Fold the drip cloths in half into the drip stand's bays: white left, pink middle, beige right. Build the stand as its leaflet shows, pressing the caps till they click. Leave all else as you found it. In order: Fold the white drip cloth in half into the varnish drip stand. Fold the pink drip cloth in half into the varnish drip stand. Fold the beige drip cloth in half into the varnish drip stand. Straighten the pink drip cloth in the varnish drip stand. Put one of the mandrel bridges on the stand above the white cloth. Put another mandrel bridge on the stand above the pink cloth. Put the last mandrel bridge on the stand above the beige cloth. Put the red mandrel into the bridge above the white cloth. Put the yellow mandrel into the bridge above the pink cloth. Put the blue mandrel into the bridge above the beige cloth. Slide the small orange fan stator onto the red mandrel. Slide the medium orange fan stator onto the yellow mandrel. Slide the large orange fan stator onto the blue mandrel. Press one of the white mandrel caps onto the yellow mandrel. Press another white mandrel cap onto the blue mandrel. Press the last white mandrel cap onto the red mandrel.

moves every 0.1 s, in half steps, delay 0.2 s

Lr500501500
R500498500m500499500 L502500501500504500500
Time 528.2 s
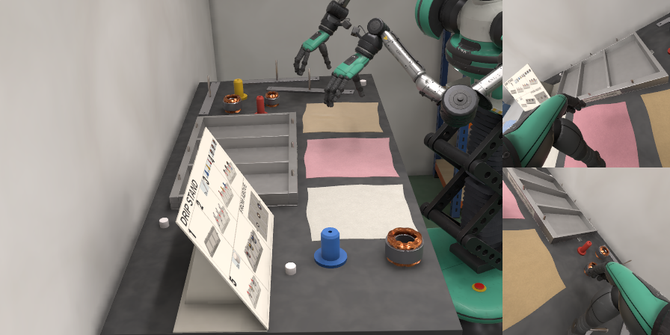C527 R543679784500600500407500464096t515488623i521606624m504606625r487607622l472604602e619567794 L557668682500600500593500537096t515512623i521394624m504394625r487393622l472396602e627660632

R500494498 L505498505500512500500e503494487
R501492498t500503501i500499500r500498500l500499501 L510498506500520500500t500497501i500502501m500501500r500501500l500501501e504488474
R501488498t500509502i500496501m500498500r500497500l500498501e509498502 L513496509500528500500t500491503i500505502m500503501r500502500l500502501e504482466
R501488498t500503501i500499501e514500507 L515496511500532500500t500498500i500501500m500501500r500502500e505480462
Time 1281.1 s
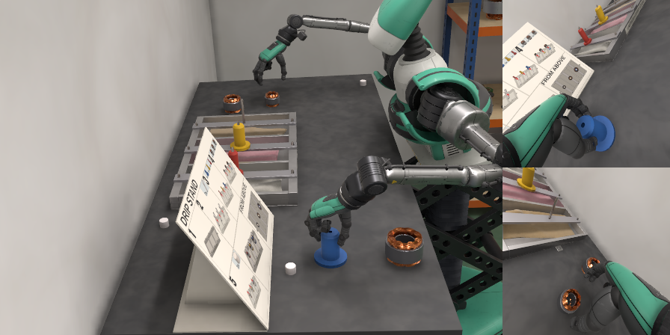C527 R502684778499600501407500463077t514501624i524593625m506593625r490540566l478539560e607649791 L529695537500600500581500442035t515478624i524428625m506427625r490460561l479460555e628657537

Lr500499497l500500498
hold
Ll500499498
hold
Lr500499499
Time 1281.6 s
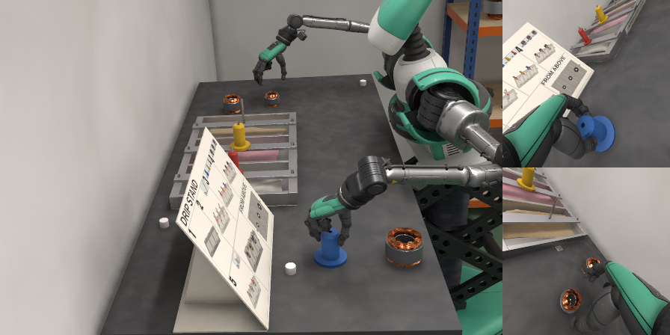C527 R502684778499600501407500463077t514501624i524593625m506593625r490540566l478539560e607649791 L529695537500600500581500442035t515478624i524428625m506428625r490459557l479460552e628657537

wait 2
L500496500r499498499l500499500
L500492500
L500484500
L500474502
L500464506498500499500
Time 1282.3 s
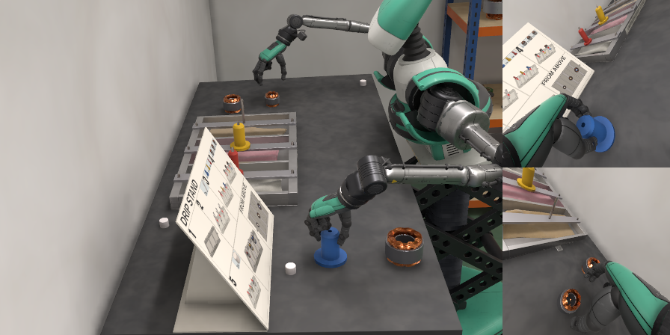C527 R502684778499600501407500463077t514501624i524593625m506593625r490540566l478539560e607649791 L529694537500600500581500442035t515478624i524428626m506428625r490457556l478458551e627657537

L499456511
L497454521500502500500
L496452534
L494454549500504500500
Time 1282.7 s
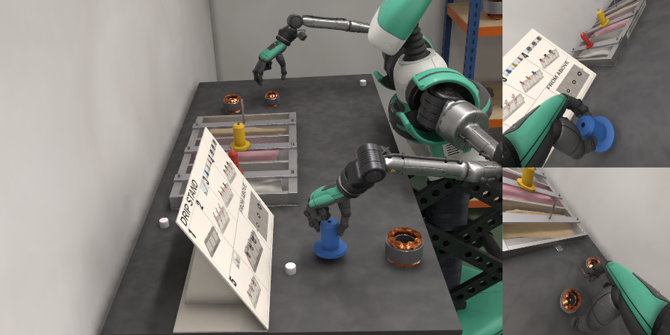C527 R502684778499600501407500463077t514501624i524593625m506593625r490540566l478539560e607649791 L529686538501600499581498442035t515478624i524428626m506428625r490457556l478458551e626656536

L493456562e482498494
L491460570500502500500e480500495
L488462575500504500500
L487466580
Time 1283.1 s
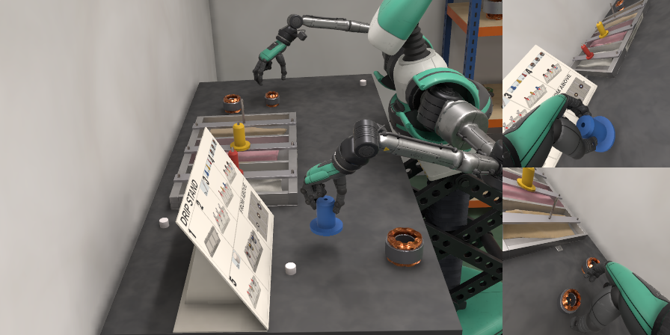C527 R502684778499600501407500463077t514501624i524593625m506593625r490540566l478539560e607649791 L528678548501600499580499440035t515478624i524428626m506428625r490457556l478458551e624655536

L486470582502502500500
L483472581502502500500
L482474581
L482476581500502500500
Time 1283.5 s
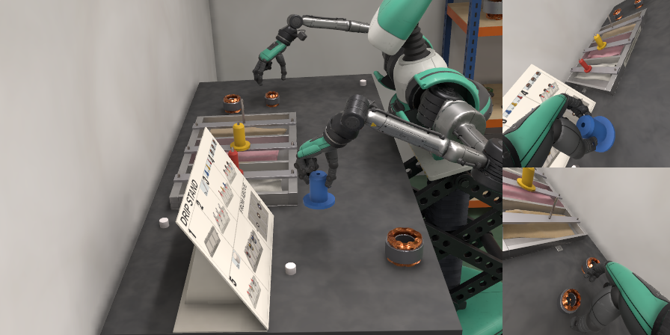C527 R502684778499600501407500463077t514501624i524593625m506593625r490540566l478539560e607649791 L525671565501600499579499439035t515478624i524428626m506428625r490457556l478458551e618653534

L480478584
L478480584500502500500
L478480582
L478482582502502501500
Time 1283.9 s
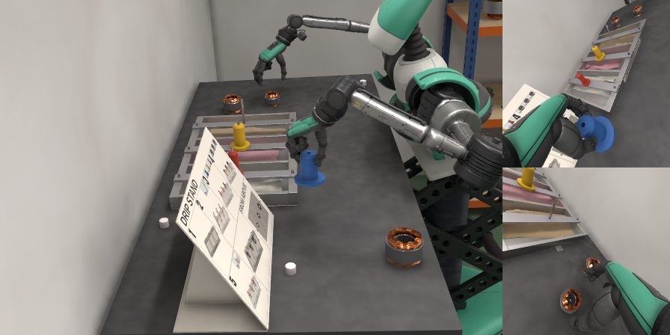C527 R502684778499600501407500463077t514501624i524593625m506593625r490540566l478539560e607649791 L520665585501600499578498437035t515478624i524428626m506428625r490457556l478458551e604648534

L478484582502504501500e437474512
Re500508500 L478486582e436468516
L478486582500502500500e435464521
L476488583500502500500
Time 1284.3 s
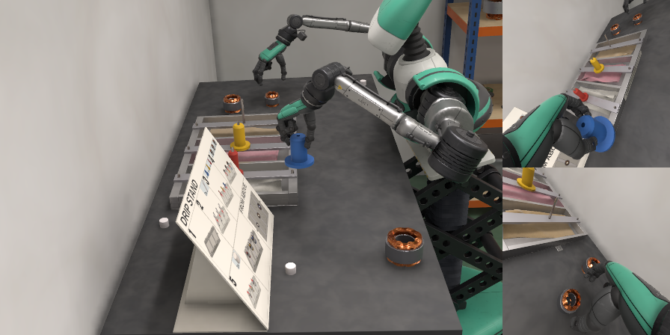C527 R502684778499600501407500463077t514501624i524593625m506593625r490540566l478539560e607650791 L515662602501600499576499436035t515478624i524428626m506428625r490457556l478458551e590642536

L476488583
L476492583500502502500
L476490583500504502500t502484497i499509498
L476488583500504502500
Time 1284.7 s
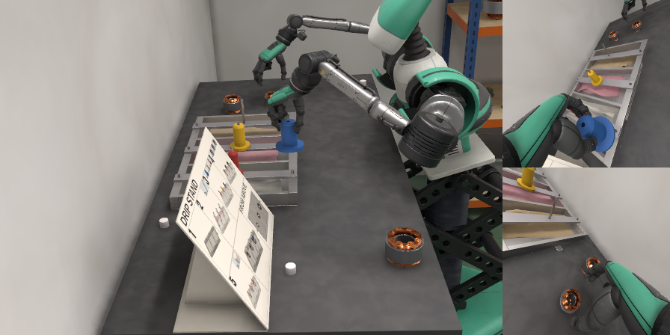C527 R502684778499600501407500463077t514501624i524593625m506593625r490540566l478539560e607650791 L510660620502600499576498435035t515478624i524428626m506428625r490457556l478458551e575636542

L476490583500504502500e440472548
L474492583500504502500e443474552
L474490583502504500500e446476555
L473492581502504500500e446478563
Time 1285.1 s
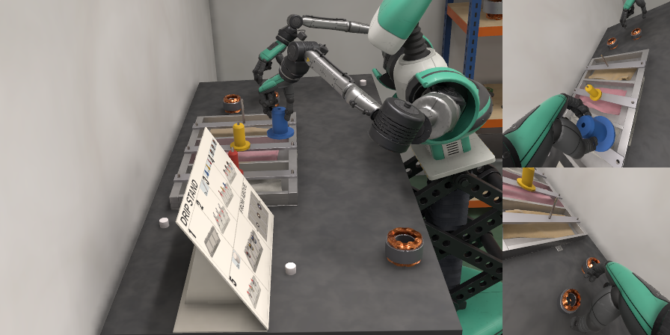C527 R502684778499600501407500463077t514501624i524593625m506593625r490540566l478539560e607650791 L504658638501600499574498432035t516478624i524428625m506428625r490457556l478458551e562630553

L471492582e454478561
L473496581500502502500
L473494581500504502500
L473496581500504502500
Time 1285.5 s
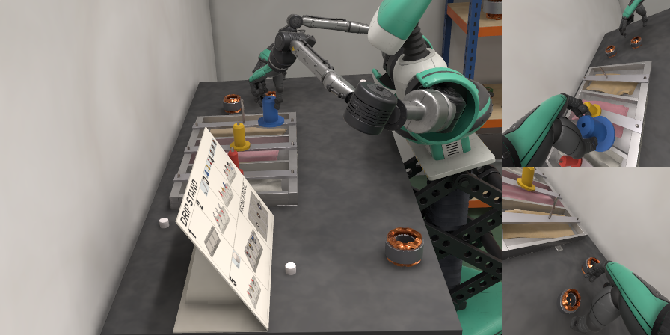C527 R502684778499600501407500463077t514501624i524593625m506593625r490540566l478539560e607650791 L499657654502600499572498431035t516478624i524428625m506428625r490457556l478458551e553627563

L471498582500504502500
L471498582e473490573
L471498582e478490576
L471498582e480492584
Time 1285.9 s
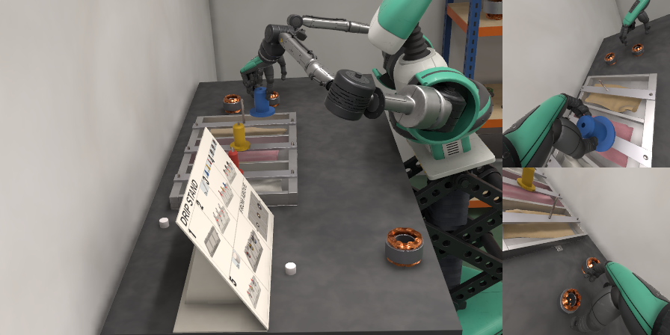C527 R502684778499600501407500463077t514501624i524593625m506593625r490540566l478539560e607650791 L492656674501600499570498428035t516478624i524428625m506428625r490457556l478458551e543624584

L471500580
L472500577
L473498573
L478500566
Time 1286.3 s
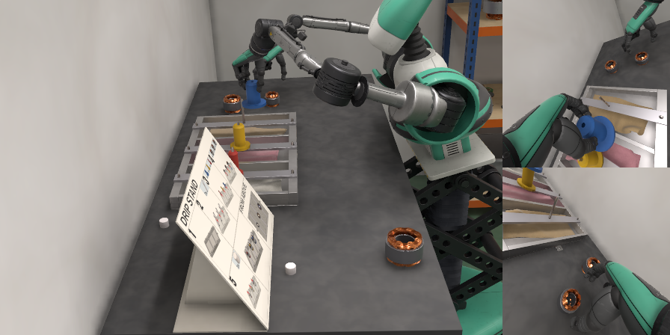C527 R502684778499600501407500463077t514501624i524593625m506593625r490540566l478539560e607650791 L486657692502600499570498428035t516478624i524428625m506428625r490457556l478458551e539623602

L480500559
L484502550
L486506541
L490506532
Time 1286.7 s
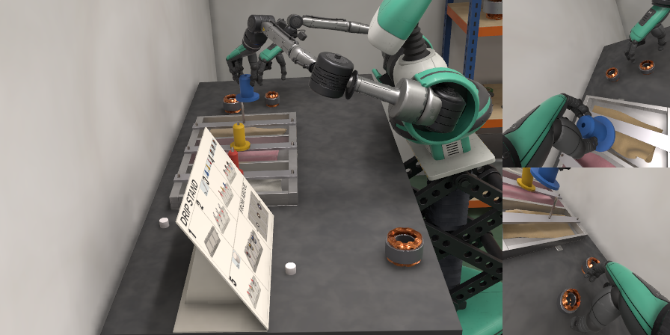C527 R502684778499600501407500463077t514501624i524593625m506593625r490540566l478539560e607650791 L481657706501600499570498428035t516478624i524428625m506428625r490457556l478458551e539625618

L492504525
L496502516e505498519
L498500509e504496509
L499498504
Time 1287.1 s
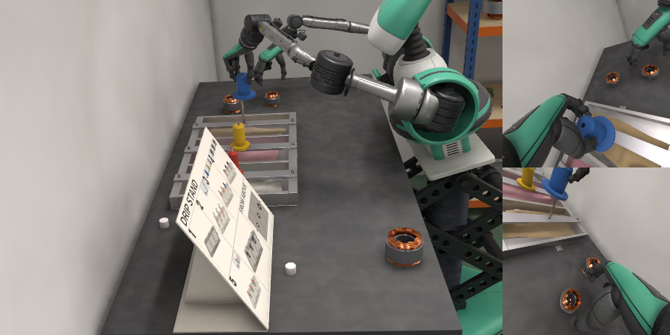C527 R502684778499600501407500463077t514501624i524593625m506593625r490540566l478539560e607650791 L479659712501600499570498428035t516478624i524428625m506428625r490457556l478458551e540627626

hold
hold
hold
L499500496502500500500
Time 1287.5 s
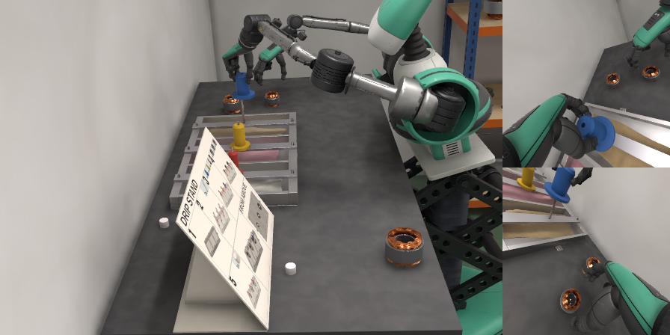C527 R502684778499600501407500463077t514501624i524593625m506593625r490540566l478539560e607650791 L479659713501600499570499428035t516478624i524428625m506428625r490457556l478458551e541627627

L497502495
L495502495502500500500
L495502497502500501500
L497502497502500501500
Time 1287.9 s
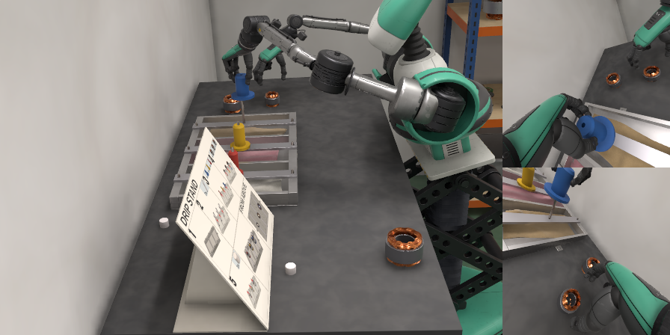C527 R502684778499600501407500463077t514501624i524593625m506593625r490540566l478539560e607650791 L478659713501600500570499428035t516478624i524428625m506428625r490457556l478458551e540627626

L497500497502500500500
L497500497
hold
L502498500
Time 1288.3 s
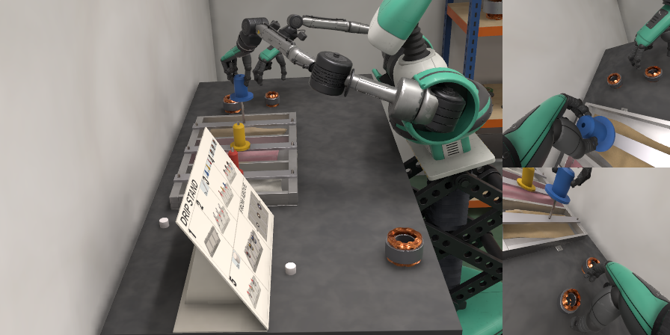C527 R502684778499600501407500463077t514501624i524593625m506593625r490540566l478539560e607650791 L477660712501600502570500428035t516478624i524428625m506428625r490457556l478458551e540628625

hold
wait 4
L500500500
L500502500
L502504500
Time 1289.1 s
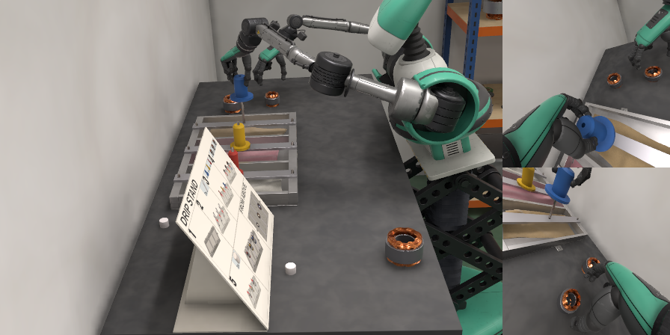C527 R502684778499600501407500463077t514501624i524593625m506593625r490540566l478539560e607650791 L477660712501600502570500428035t516478624i524428625m506428625r490457556l478458551e540628625

L502506500
L500506500
L500506500
L502506500
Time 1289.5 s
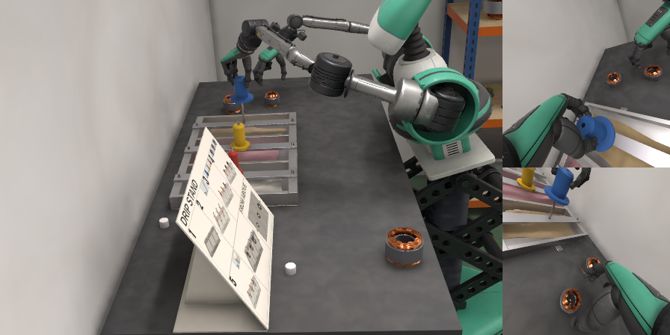C527 R502684778499600501407500463077t514501624i524593625m506593625r490540566l478539560e607650791 L477662712501600502570500428035t516478624i524428625m506428625r490457556l478458551e539629624

L502506500
L500506500
L500508500
L502510500
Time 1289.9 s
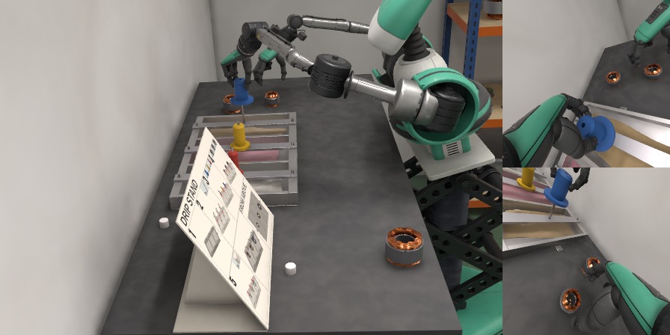C527 R502684778499600501407500463077t514501624i524593625m506593625r490540566l478539560e607650791 L477663712501600502570500428035t516478624i524428625m506428625r490457556l478458551e539629624

L502510500
L500508500
L500508498
L500510500
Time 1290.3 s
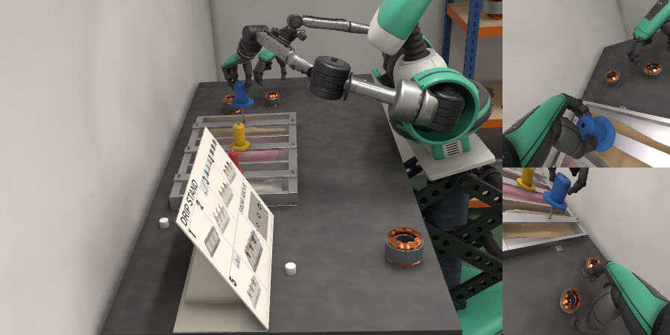C527 R502684778499600501407500463077t514501624i524593625m506593625r490540566l478539560e607650791 L477666712501600502570500428035t516478624i524428625m506428625r490457556l478458551e539630623

L500510500
L502508500
hold
hold
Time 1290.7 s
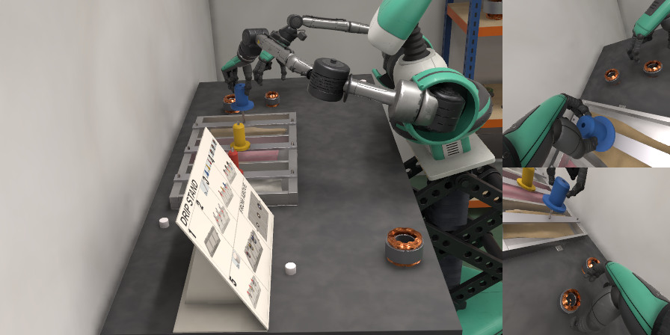C527 R502684778499600501407500463077t514501624i524593625m506593625r490540566l478539560e607650791 L477668712501600502570500428035t516478624i524428625m506428625r490457556l478458551e538631623

hold
L500500500
L500504500
L500508500
L500510500t500483496i498509498m500507499
L502510500
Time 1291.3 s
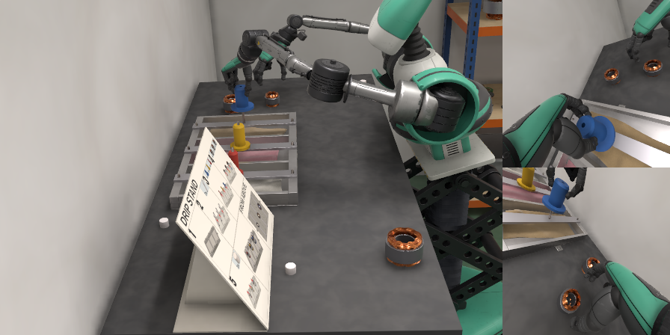C527 R502684778499600501407500463077t514501624i524593625m506593625r490540566l478539560e607650791 L477669713501600502570500428035t516478624i524428625m506428625r490457556l478458551e538632623

L501510498
L500510498
L500510500
L500510500
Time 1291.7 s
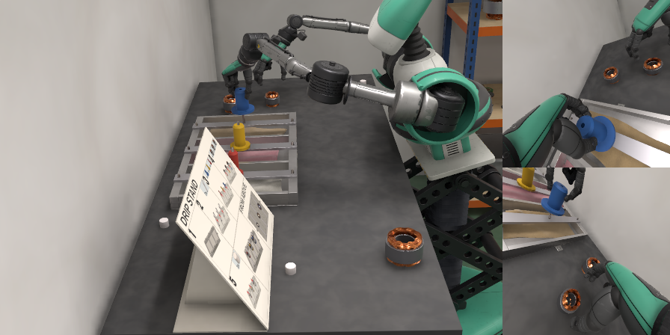C527 R502684778499600501407500463077t514501624i524593625m506593625r490540566l478539560e607650791 L477671712501600502570500428035t515478624i523428625m506428626r490457556l478458551e538633622

L500508500e501498498
L500508500e501496498
L500508500
L500512498
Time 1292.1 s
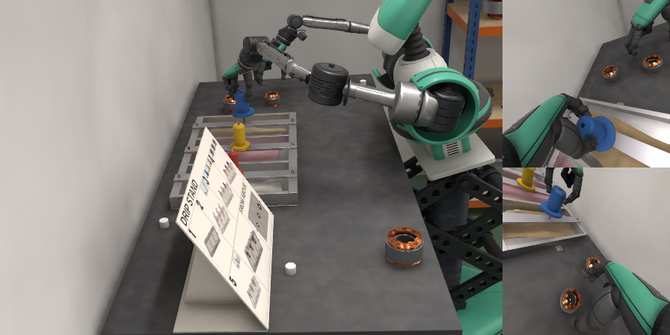C527 R502684778499600501407500463077t514501624i524593625m506593625r490540566l478539560e607650791 L477674712501600502570500428035t515478624i523428625m506428626r490457556l478458551e537634622

L500508500
L500508500
L500510500
L500510498
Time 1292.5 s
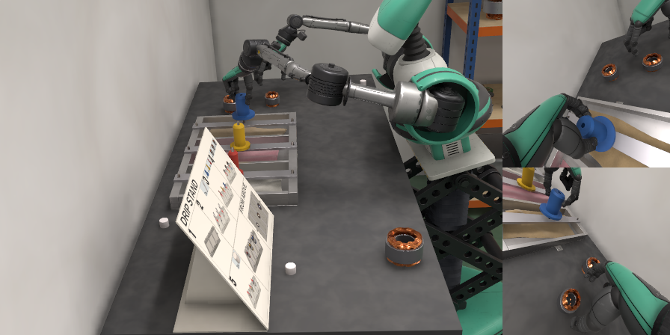C527 R502684778499600501407500463077t514501624i524593625m506593625r490540566l478539560e607650791 L477676712501600502570500428035t515478624i523428625m506428626r490457556l478458551e537634621

L500510498
L500510500
L500510500
L500510498
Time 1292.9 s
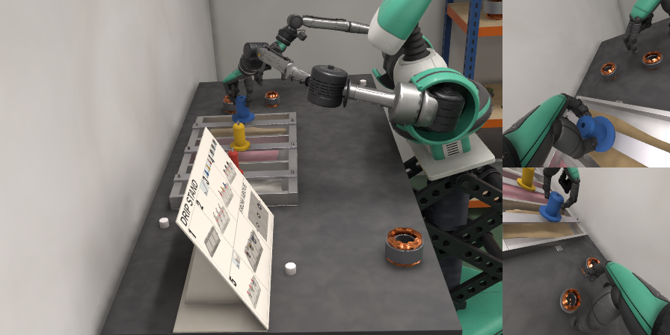C527 R502684778499600501407500463077t514501624i524593625m506593625r490540566l478539560e607650791 L477679712501600502570500428035t515478624i523428625m506428626r490457556l478458551e537635621

L500510498
L500510500
L500510500
L500506500
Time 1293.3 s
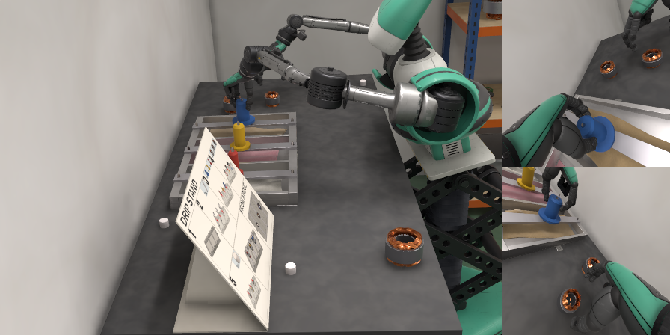C527 R502684778499600501407500463077t514501624i524593625m506593625r490540566l478539560e607650791 L477681712501600502570500428035t515478624i523428625m506428626r490457556l478458551e536636621

L500502498
hold
Lt502484497m500507498
hold
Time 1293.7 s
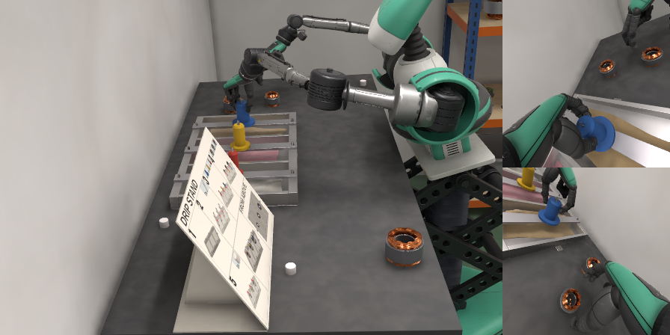C527 R502684778499600501407500463077t514501624i524593625m506593625r490540566l478539560e607650791 L477683712501600502570501428035t515478624i523428625m506428626r490457556l478458551e536637621

Lt501492499i500505499m500504499
L500500500t499500500i500499500m500500501
Lt499501500m500499500
Lt499501500i499498500m500498500
Lt500501500i500498500m500498500
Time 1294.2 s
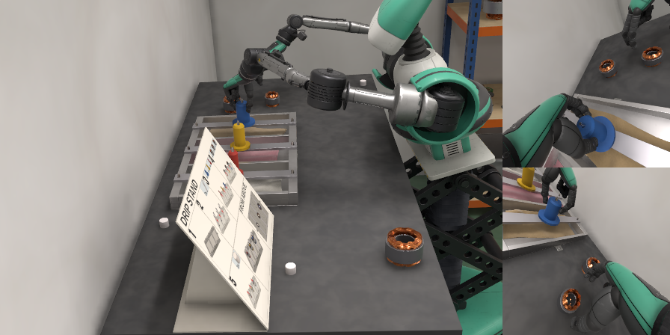C527 R502684778499600501407500463077t514501624i524593625m506593625r490540566l478539560e607650791 L477683712501600502570500428038t515480625i524427625m506427626r490457556l478458551e536637621

Lt500502500i500497500m500497500
Lt500504500i500497500m500496500r500502504l501502502
Lr500501503l500501503
Lt500502500i500499500r500502507l501502505
Ll500501504
Lt500504500i500495500m500496500r500500504
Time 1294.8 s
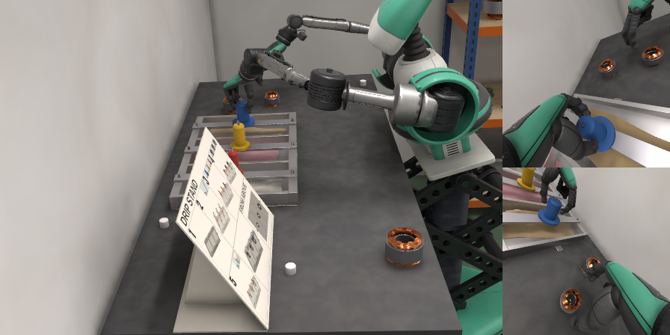C527 R502684778499600501407500463077t514501624i524593625m506593625r490540566l478539560e607650791 L477683712501600502570500428046t515484625i523423625m506422626r490458559l478459553e536637621

Lt500505500m500495500r500500502l500500502
Lr500500502
Ll501500502
hold
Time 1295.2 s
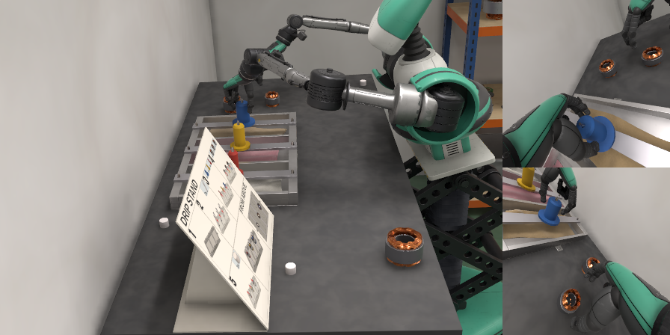C527 R502684778499600501407500463077t514501624i524593625m506593625r490540566l478539560e607650791 L477683712501600502570500428055t515488625i523418626m507418626r490459564l478460558e536637621

Lr500500501
Lt500504500i500495500m500496500l500501501
L500496500
L500494500
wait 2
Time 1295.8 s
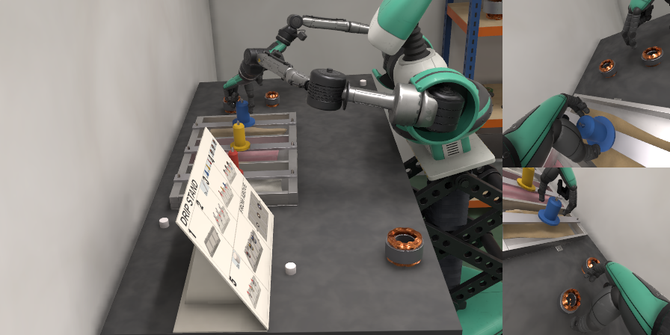C527 R502684778499600501407500463077t514501624i524593625m506593625r490540566l478539560e607650791 L477683712501600502570500428063t515492625i523414626m507414626r490459566l478461560e536637621

hold
L502480500t500501500
L502458500t500502500i500499500m500498500
L501434498
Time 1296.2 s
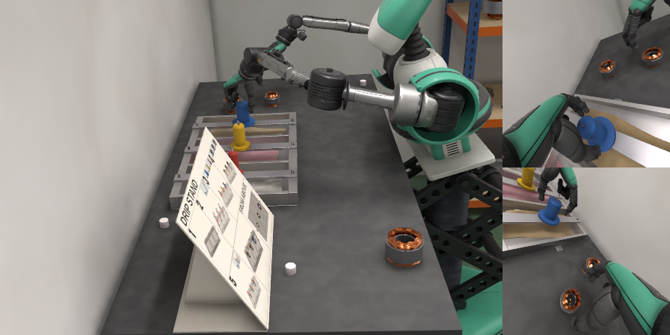C527 R502684778499600501407500463077t514501624i524593625m506593625r490540566l478539560e607650791 L477681713501600502570500428065t515493625i523413625m507413626r490459566l478461560e536636621

L504424493t500503500i500497500m500497500e511464501
L514438467498498500500
L523460436498496500500t500503500i500497500m500497500
L524478417498496500500
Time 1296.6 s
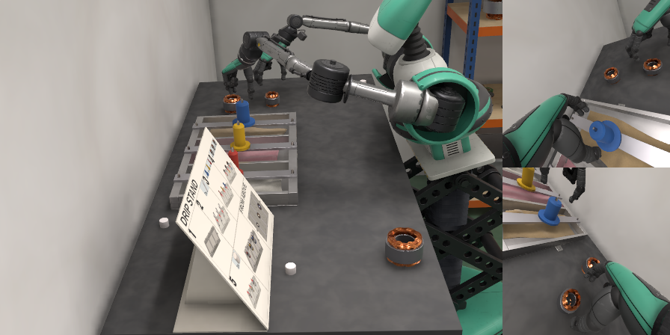C527 R502684778499600501407500463077t514501624i524593625m506593625r490540566l478539560e607650791 L478667710501600501570500429070t515496625i523410626m507410626r490459566l478461560e538629619

L525486413498496500500t500503500i500498500m500498500
L528492414498496500500e509484407
L530496416i500498500m500498500e516486411
L532498415500496498500e521492412
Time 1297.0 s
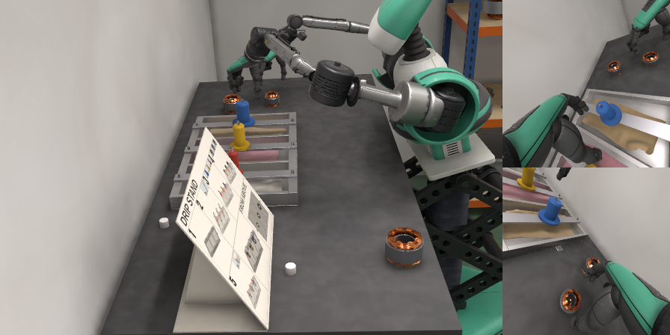C527 R502684778499600501407500463077t514501624i524593625m506593625r490540566l478539560e607650791 L484663692499600500572501431076t515499625i523408626m507408626r490459566l478461560e539626599

L532502413t500502500i500498500m500498500e522500418
L530502414500496498500
L530504416i500498500m500498500
L532500415498496499500
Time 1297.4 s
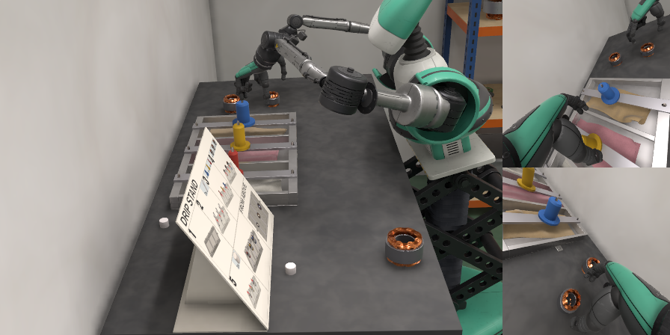C527 R502684778499600501407500463077t514501624i524593625m506593625r490540566l478539560e607651791 L490663674499600500574501433080t515501625i524406626m507406626r490459566l478461560e544625580

L534500415t500501500i500498500e541506427
L534500415500496498500e548508428
L532500415t501502500m500498500e552512429
L532504415500496498500i500499500
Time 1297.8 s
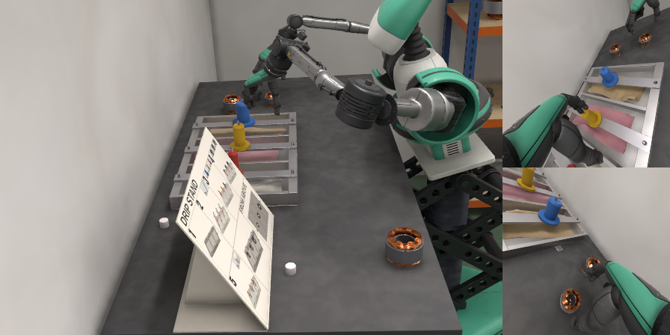C527 R502684778499600501407499463077t514501624i524593625m506593625r490540566l478539560e607650791 L497663656499600500576501435083t514502625i524404626m507405626r490459566l478461560e553627564

L533500417t500502500i500499500
L537502418500496498500i500499500
L536500416t500501500i500498500m500498500
L536502416500496498500t500501500i500499500
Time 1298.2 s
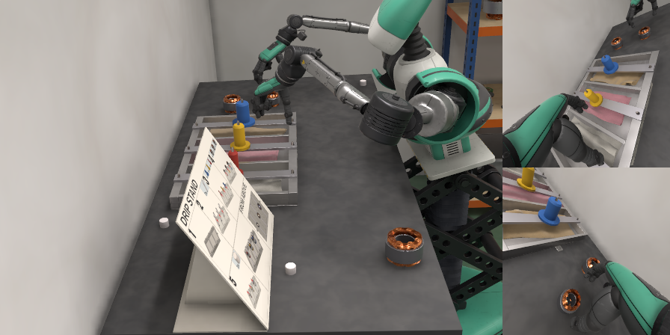C527 R502684778499600501407500463077t514501624i524593625m506593625r490540566l478539560e607650791 L504663638499600500578501437087t515504625i524402626m507403626r490459566l478461560e565632550

L537502418t500502500i500499500m499498500
L537502420498496499500i500499500m499499499
L539502420i500498500m500498499
R500500500 L541502419500496498500
